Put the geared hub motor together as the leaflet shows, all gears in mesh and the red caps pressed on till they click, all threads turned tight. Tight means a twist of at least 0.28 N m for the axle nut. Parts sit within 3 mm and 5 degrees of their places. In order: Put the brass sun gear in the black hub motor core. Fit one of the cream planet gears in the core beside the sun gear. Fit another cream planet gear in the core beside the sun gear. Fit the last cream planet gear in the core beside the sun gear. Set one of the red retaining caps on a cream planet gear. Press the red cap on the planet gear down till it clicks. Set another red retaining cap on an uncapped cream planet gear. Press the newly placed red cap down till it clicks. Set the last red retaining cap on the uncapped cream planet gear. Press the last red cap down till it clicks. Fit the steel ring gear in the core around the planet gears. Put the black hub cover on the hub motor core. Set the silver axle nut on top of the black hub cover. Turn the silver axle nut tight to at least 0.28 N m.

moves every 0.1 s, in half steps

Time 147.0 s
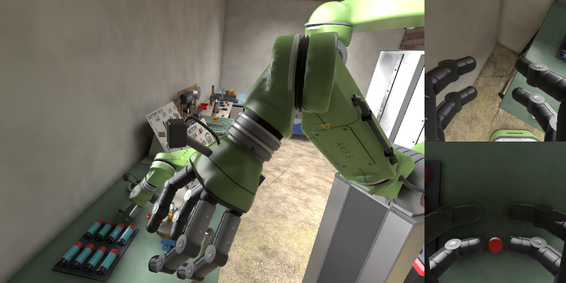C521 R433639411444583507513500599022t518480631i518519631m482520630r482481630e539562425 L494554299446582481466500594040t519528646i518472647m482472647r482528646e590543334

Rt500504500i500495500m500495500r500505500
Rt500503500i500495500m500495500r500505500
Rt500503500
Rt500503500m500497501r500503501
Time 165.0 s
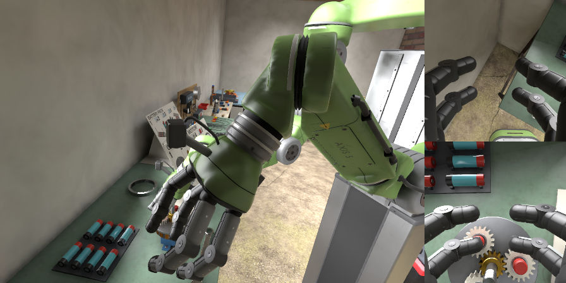C521 R466615393445583507513500599027t518478631i518521630m482521631r482479630e567570427 L494554299446582481466500594040t519528646i518472647m482472647r482528646e590543333

R502508501
R502514501
R502518501
R503524503
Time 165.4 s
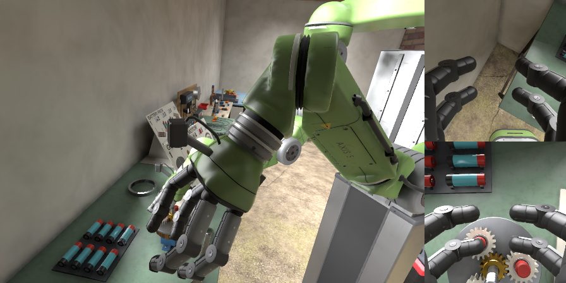C521 R466617392445583506513501599027t518478631i518521630m482521631r482481627e567570427 L494554299446582481466500594040t519528646i518472647m482472647r482528646e590543334

R505530504r500497503
R507532505r500497505
R506534507r500495507
R508534507
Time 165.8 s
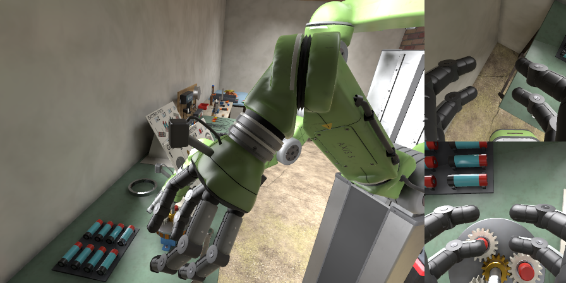C521 R465617392444583505513503599027t518478631i518521630m482521631r482482625e567570426 L494554299446582481466500594040t519528646i518472647m482472647r482528646e589543333

R507534509505500498500r500493509
Rr500492510
Rr500491511
Rr500490511 Li500499500
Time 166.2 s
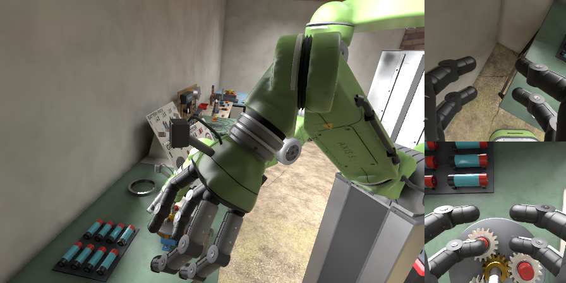C521 R465617392445583505513503599027t518478631i518521630m482521631r482482626e567570426 L494554299446582481466500594040t519528646i518472647m482472647r482528646e589543333

R507534509r500489511 Lt500507502i500493502m500493502r500507502
Rr500488512 Lt500522505i500478504m500479504r500522505
Rr500487512 Lt500532503i500464502m500464502r500536502
Rr500486512 Lt500535498i500463498m500463498r500537498
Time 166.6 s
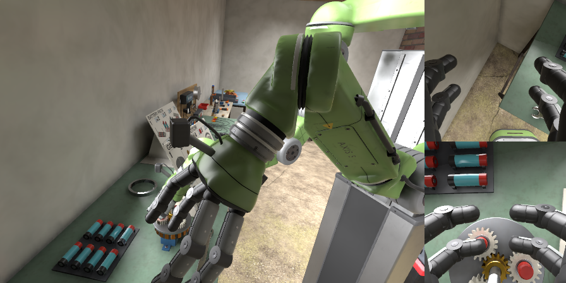C521 R466617392445583505513503599027t518478631i518521630m482521631r482482627e567570426 L494554299446582481466500594095t519555651i518444651m482444651r482556651e589543333

Rr500485512 Lt500525496i500475496m500475496r500525496
hold
Rr500484512 Lt500505498i500496498
Lt500501499
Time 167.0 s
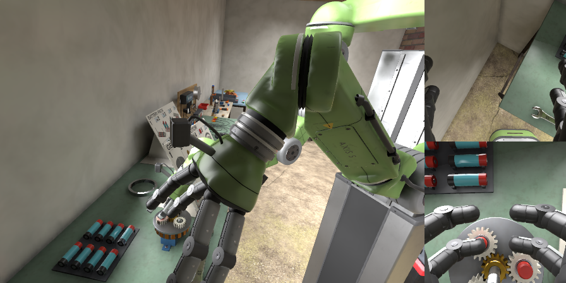C521 R466617392445583505513503599027t518478631i518521630m482521631r482482628e567570426 L494554299446582481466500594126t519574647i518427647m482427647r482573647e589543333

R506536507
R506530507r500483511
R506522507
R506510507r500482511
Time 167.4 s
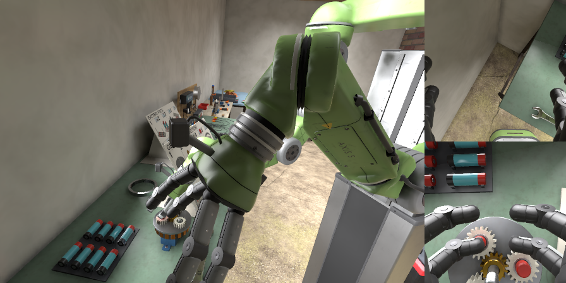C521 R466616392445584506513502599027t518478631i518521630m482521631r482480630e567570426 L494554299446582481466500594126t519574646i518426647m482427647r482573647e589543333

R504496506
R501482503
R499466497504498501500r500485506
R498434489503490503500r500493501
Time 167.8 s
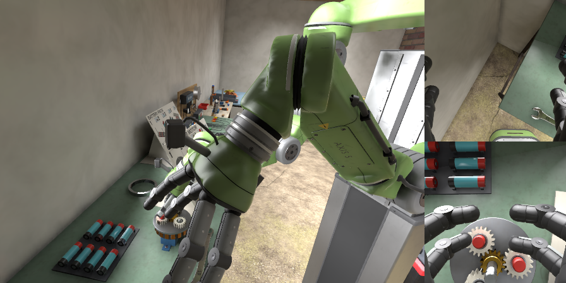C521 R466611392446584506512500599027t518478631i518521630m482521631r482465639e567569426 L493554299446582481466500594126t519574646i518426647m482427647r482573647e589543333

R499402480500480504500r500509494
R498390471500472504500r500513492
R494392466500468504500r500512494
R489394460500466504500r500506497
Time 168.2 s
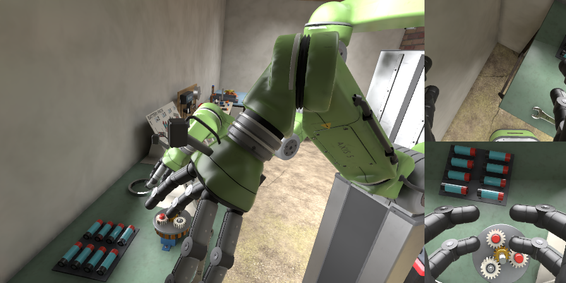C521 R465589385442582495491500600027t518478631i518521630m482521631r482477631e564565425 L494554299446582481466500594126t519574646i518426647m482427647r482573647e590543334

R488396457501468503500
R489398455499470502500
R488398453499470504500
R490398452499472504500
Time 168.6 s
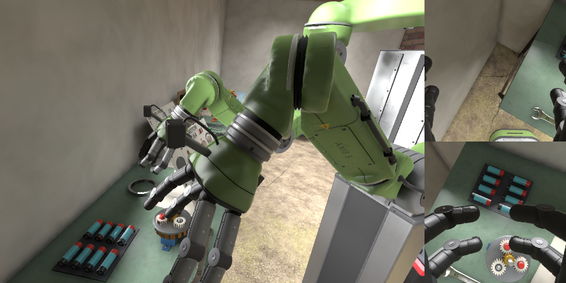C521 R462568375443580482469499595026t518479631i518521630m482521631r482478631e557557420 L494554299446582481466500594126t519574646i518426647m482427647r482573647e589543334

R493400450499474504500
R494398449497474503500
R494404449497476503500
R495418456497480503500
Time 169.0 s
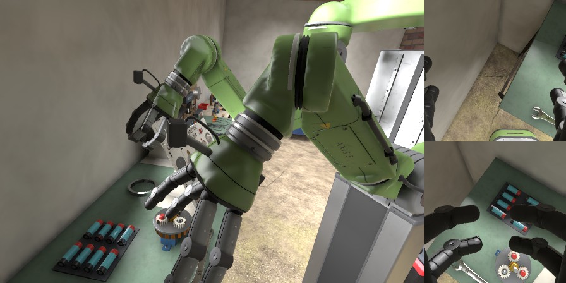C521 R460547364445579471453499588026t518479631i518521630m482521631r482478631e548546414 L494554299446582481466500594126t519574646i518426647m482427647r482573647e590543334

R498440465499486504500
R500466483499492502500
R501488496
hold
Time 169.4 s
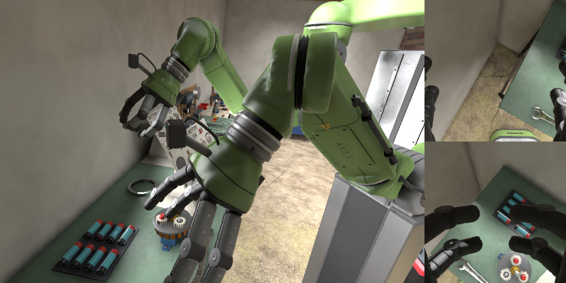C521 R459541360446578468448499586026t518479631i518521630m482521631r482478631e544541411 L494554299446582481466500594126t519574646i518426647m482427647r482573647e590543334

hold
hold
hold
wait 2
R503500503
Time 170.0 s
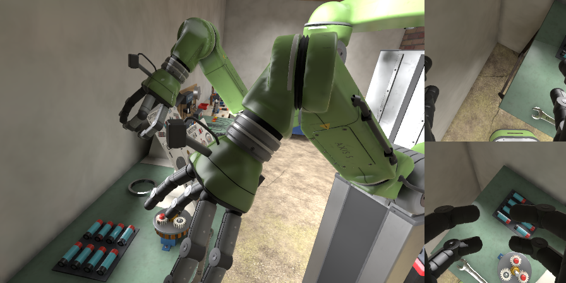C521 R459541360446578468449499586026t518479631i518521630m482521631r482478631e544541412 L494554299446582481466500594126t519574646i518426647m482427647r482573647e590543334

hold
hold
hold
R502500501 B500499498
B501496493
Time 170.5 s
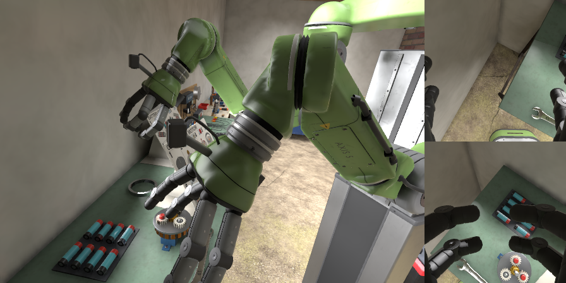C521 R459541361446578468449499586026t518479631i518521630m482521631r482478631e544541412 L494554299446582481466500594126t519574646i518426647m482427647r482573647e589543334

B503491485
B505485476
B506480468
B507476460
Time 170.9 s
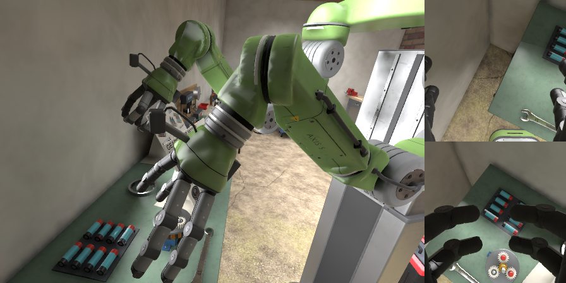C521 R454541375444578472454499589026t518479631i518521630m482521631r482478631e542541421 L484554311445582485472499596126t519574646i518426647m482427647r482573647e582543341

B508471452
B509467445
B510463440
B511460434
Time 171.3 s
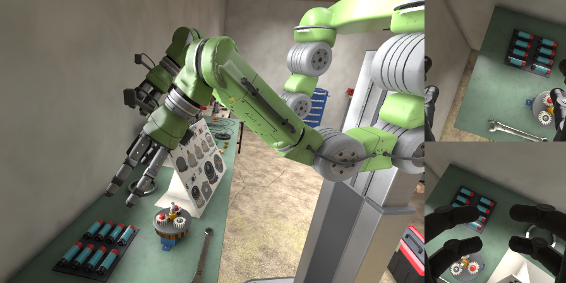C521 R445542413441578481468499595026t518479631i518521630m482521631r482478631e539541445 L465554346443582493487500599126t519574646i518426647m482427647r482573647e566543359

B512456429
B512453424
B512451420
B512449417
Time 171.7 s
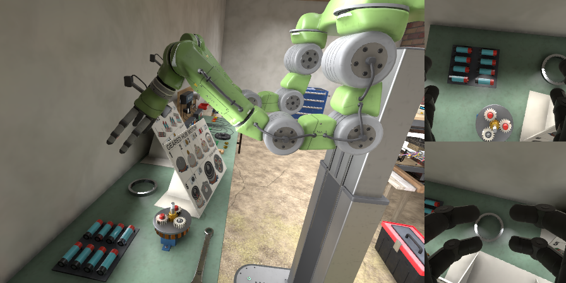C521 R441542468438578494490499599026t518479631i518521630m482521631r482478631e540541479 L446555398443582505509500600126t519574646i518426647m482427647r482573647e548543389

R506496504 B513448415
B513448415
B513448414
B512447414
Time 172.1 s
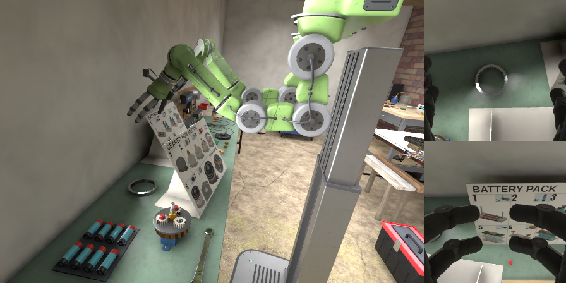C521 R453542531438578510515499599026t518479631i518521630m482521631r482478631e551541516 L440554461446582519534500594126t519574646i518426647m482427647r482573647e537543427

B512448416
B512450418
B512452420
B512454424
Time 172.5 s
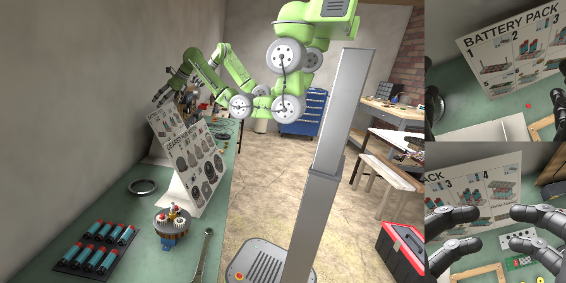C521 R479542587442578524538500592026t518479631i518521630m482521631r482478631e571541548 L450554522453582531555500583126t519574646i518426647m482427647r482573647e535543466

B512456429
B511460435
B509464440
B508468446
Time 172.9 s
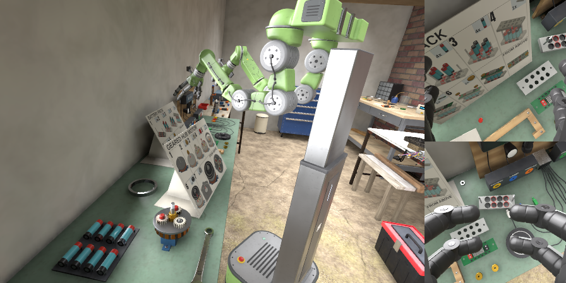C521 R509542626448578535555500583026t518479631i518521630m482521631r482478631e591541571 L468554569460582540570500571126t519574646i518426647m482427647r482573647e540543496

B508471453
B507476461
B506481469
B504486477
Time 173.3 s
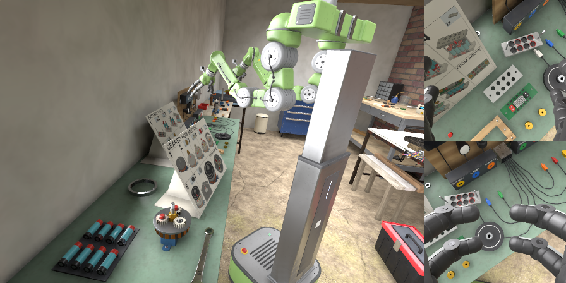C521 R532542647453578541565500576026t518479631i518521630m482521631r482478631e606541582 L484554595464582544578500562126t519574646i518426647m482427647r482573647e547543514

B503491485
hold
hold
hold
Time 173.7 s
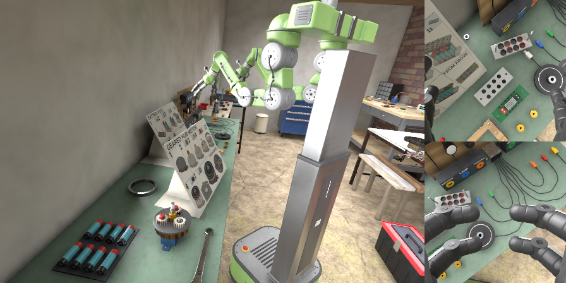C521 R536542651454578542567500574026t518479631i518521630m482521631r482478631e610541584 L487554600466582545580500560126t519574646i518426647m482427647r482573647e548543518

hold
hold
hold
hold
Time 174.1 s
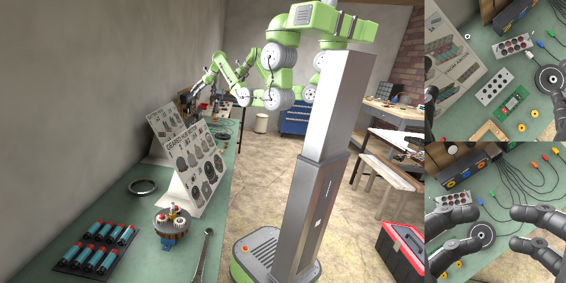C521 R536541651454578542567499574026t518479631i518521630m482521631r482478631e609541584 L486554600466582546580500560126t519574646i518426647m482427647r482573647e548543518

hold
hold
hold
L495506494500492500500t500494500i500505500m500504500r500496500
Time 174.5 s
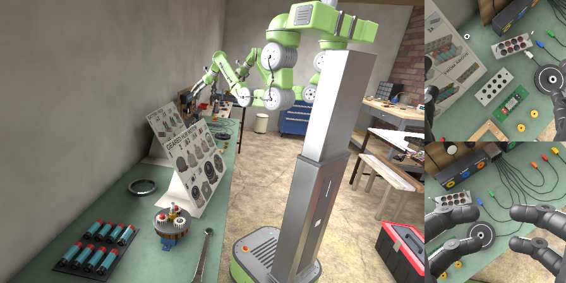C521 R536541651454578542567499574026t518479631i518521630m482521631r482478631e610541584 L487554600466582546580500560126t519574646i518426647m482427647r482573647e548543518

L489514489500484500500t500488500i500511500m500510500r500490500
L482524481500476500500t500488500i500512500m500511500r500489500
L478530473498470499500t500491500i500511500m500510499r500490499
L477534467498466499500t500494500i500511500m500510499r500490499
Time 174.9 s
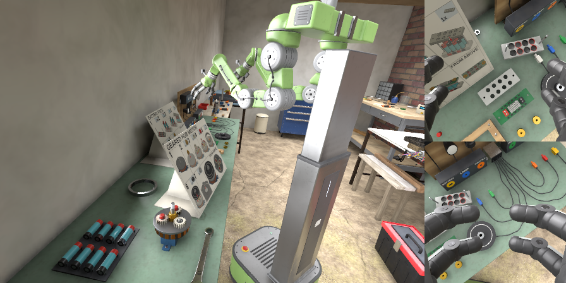C521 R536542651454578542567499574026t518479631i518521630m482521631r482478631e610541584 L483559596460583539569500572105t519560647i518440647m482439647r482561647e549545517

L478536463500466500500t500495500i500511500m500511500r500490500
L480538460500468500500t500495500i500511500m500512500r500489500
L482538458498468499500t500494500i500511497m500512497r500488498
L483542454498466499500t500493500i500511493m500512493r500489495
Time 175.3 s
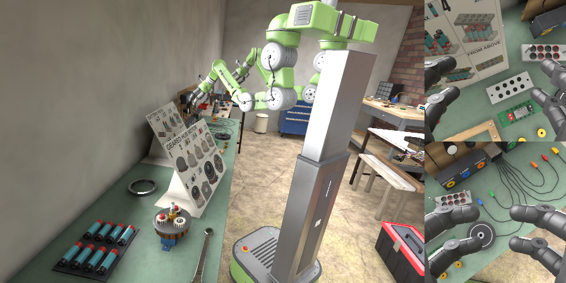C521 R536541651454578542567499574026t518479631i518521630m482521631r482478631e610541584 L478567588452583528550499586084t519553647i518454646m482454646r482547646e550549515

L484540452499466502500t500492500i500513487m500513487r500488488
L485542451499466502500t500491497i500512487m500512487r500487486
L488544450498466499500t500491493i500511491m500511491r500489489
L489544449498466499500t500491490i500510496m500510496r500490495
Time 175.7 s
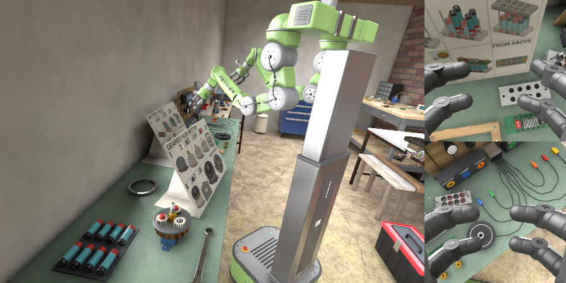C521 R536541651454578542567499574026t518479631i518521630m482521631r482478631e610541584 L474576578447583515527500596056t519542643i518470632m482470632r482530632e552552512

L490544447498468499500t500489488i500506499m500506499r500492499
L490546447500468500500t500489491i500505500m500505500r500495500
L493546447500466500500t500491494i500503500r500497500
L496548446498466499500t500492498
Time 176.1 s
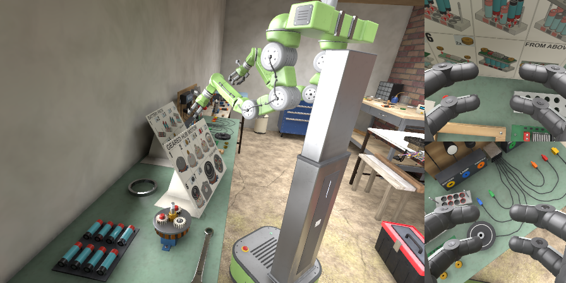C521 R536541651454578542567499574026t518479631i518521630m482521631r482478631e610541584 L472586566446584502504500600035t519528631i518477631m482477631r482523631e554556508

L497546445498466499500t500500499i500503499m500503499r500496499
L499548446500466500500t500500499i500506498m500506498r500493498
L500548447500466500500t500499500i500501500m500501500r500499500
L503550447500466500500t500496499i500502499m500502499r500498499
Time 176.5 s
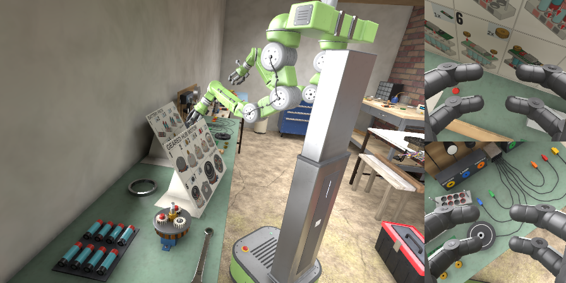C521 R536541651454578542567499574026t518479631i518521630m482521631r482478631e609541584 L471597555447584489479500598029t518526630i518481630m482481630r482518630e555559506

L505548448501468498500t500496501i500497501m500497501r500504501
L505550448501468498500r500503501
L506550449498466499500
L510550455498466499500
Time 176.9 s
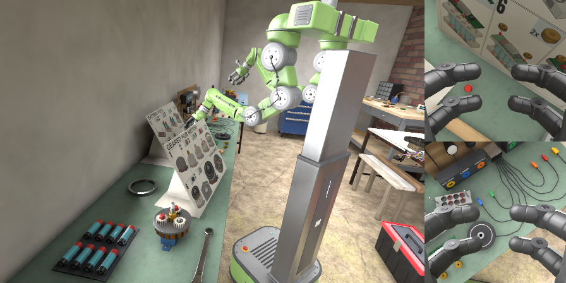C521 R536541651454578542567499574026t518479631i518521630m482521631r482478631e609541585 L472608544452585477456500590027t519522631i518479630m482479630r482522630e556562504

L511550456500468500500
L513554457500468500500
L513556460500466500500
L515558464500466500500
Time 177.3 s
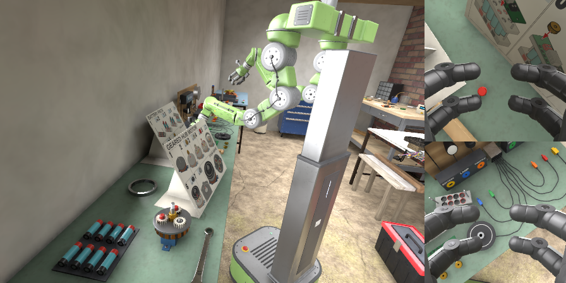C521 R536541651454578542567499574026t518479631i518521630m482521631r482478631e609541585 L474619535459585466436500577027t519522631i518478631m482479630r482522631e556565503

L517560468500468500500
L513558480501478498500
L509550492501490498500
L505530496
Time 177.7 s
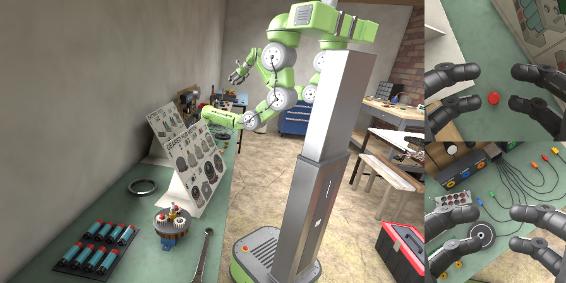C521 R536541651454578542567499574026t518479631i518521630m482521631r482478631e609541585 L476631530466585460424500565027t519522631i518478631m482479630r482522631e555567504

hold
hold
hold
hold
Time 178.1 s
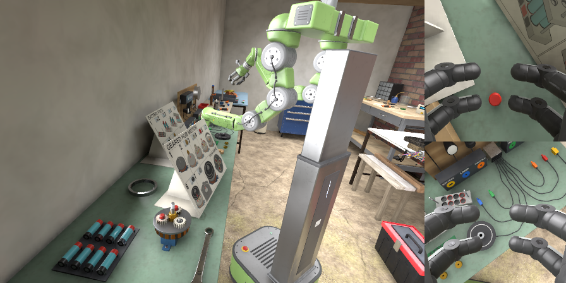C521 R536541651454578542567499574026t518479631i518521630m482521631r482478631e610541584 L477633530466585460424500565027t519522631i518478631m482479630r482522631e555568504

hold
L502498501
hold
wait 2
L501506498
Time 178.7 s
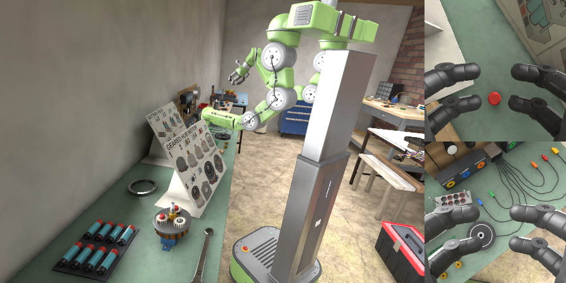C521 R536541651454578542567499574026t518479631i518521630m482521631r482478631e609541585 L477633530466585461424500565027t519522631i518478631m482479630r482522631e555568504

L501514498499502502500
L502522497
L501524498500504503500
L501522498502504501500
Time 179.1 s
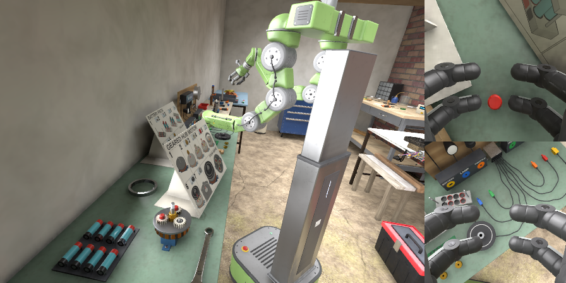C521 R536542651454578542567499574026t518479631i518521630m482521631r482478631e609541584 L476638530464585461426500567027t519522631i518478631m482479630r482522631e555569504

L501518498
L501508498500502500500
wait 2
Lm500499501
Lt500496500i500503500m500502501r500498501
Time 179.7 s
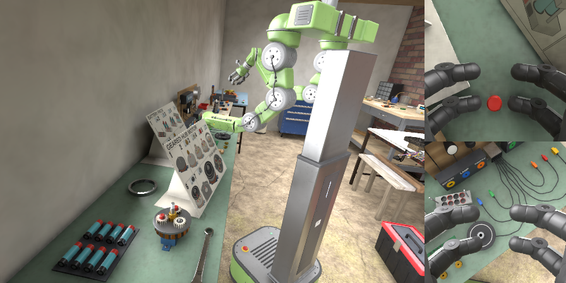C521 R536541651454578542567499574026t518479631i518521630m482521631r482478631e609541585 L476639530464585462426500568027t519522631i518478631m482479630r482521630e555569504

Lt500494500i500505500m500504501r500496501
Li500505500r500496501
Lt500497500i500505500m500504501r500496501
L504502495t500498500i500504500m500504501r500496501
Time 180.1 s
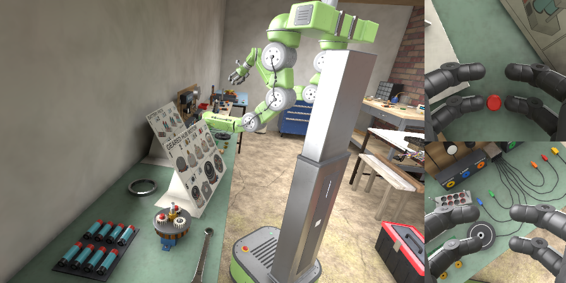C521 R536541651454578542567499574026t518479631i518521630m482521631r482478631e609541585 L476639530464585462426499568016t519516631i518484631m482482630r482517630e555569504

Lt500498500i500503500m500504501r500496501
Lt500500499i500503499m500502499r500497499
Lt500498497i500506497m500505497r500495497
Lt500498498m500505497r500495497
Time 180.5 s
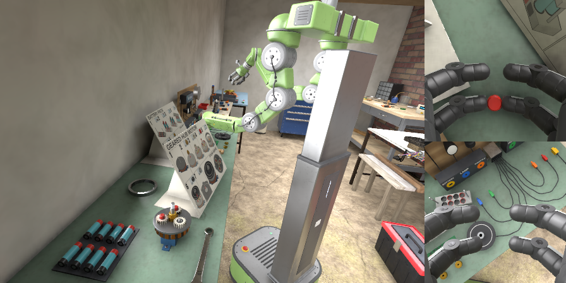C521 R536541651454578542567499574026t518479631i518521630m482521631r482478631e609541585 L476639530464585462426500568010t519514630i518488629m482485629r482514630e555569504

Lt500497499i500505498m500506498r500494498
hold
hold
Lt500502502i500494503m500501502r500500502
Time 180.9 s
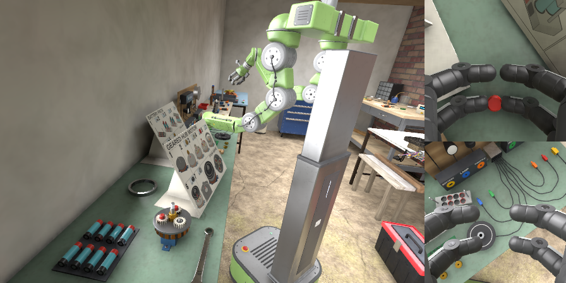C521 R536541651454578542567499574026t518479631i518521630m482521631r482478631e609541585 L476639530464585461426500568003t519511629i518493628m482486629r482514629e555569504

Lt500502502i500494503
L501500498
L501494498r500499501
L501480498
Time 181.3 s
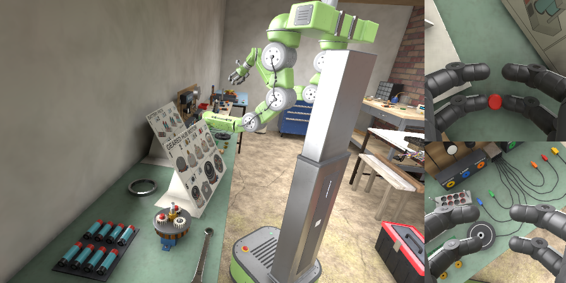C521 R536541651454578542567499574026t518479631i518521630m482521631r482478631e609541585 L477638530464585461426500568010t519513631i518487630m482485632r482515632e555569504

L494446498m500502500r500498500
L486414495
L475398486500498500500m500503499r500497499
L466396479r500497498
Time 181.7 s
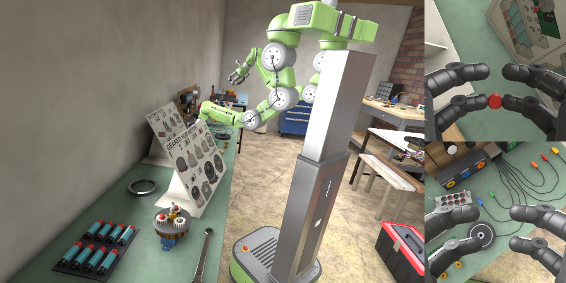C521 R536541651454578542567499574026t518479631i518521630m482521631r482478631e609541584 L472621528464585462426499567011t519513631i518487630m482486632r482515632e555566503

L458398470500496500500m500503498
L454406457499494502500r500497498
L456412446499492502500r500497498
L457416437498490499500m500503498
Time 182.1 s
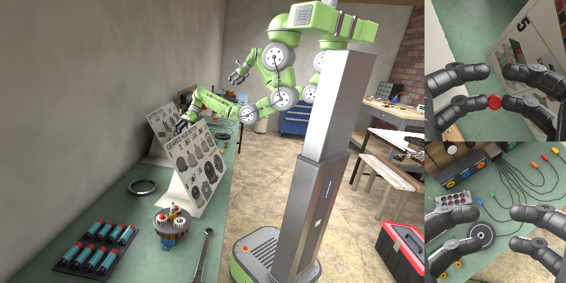C521 R536542651454578542567499574026t518479631i518521630m482521631r482478631e609541585 L463601519466585460423499564011t519513631i518487630m482486631r482514631e550560503

L463422426498488499500r500496498
L468426420499488502500
L474432412499486502500
L479438409500486500500m500504498r500496498
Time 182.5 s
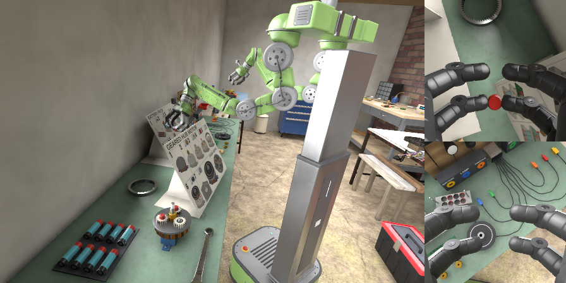C521 R536541651454578542567499574026t518479631i518521630m482521631r482478631e610541585 L456587502470585457418499557011t519513631i518487630m482486631r482514631e545554501

Re499502502 L486444403500486500500e483470482
L490448401497484500500
L496454396497482500500
L500458394499482502500r500495498
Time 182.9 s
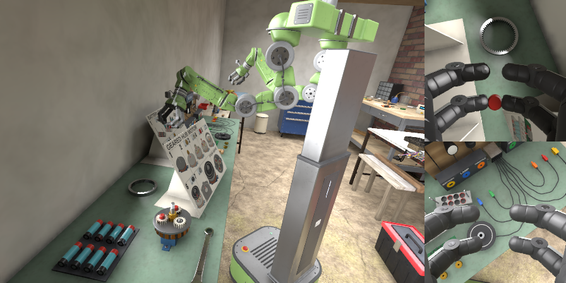C521 R536541651454578542567499574026t518479631i518521630m482521631r482478631e609541585 L454576480475585454412499547011t519513631i518487630m482486631r482514631e542549497

L504462392500482500500
L509464393500482500500
L514470393497480500500m500505498r500495497
L517472392497480500500
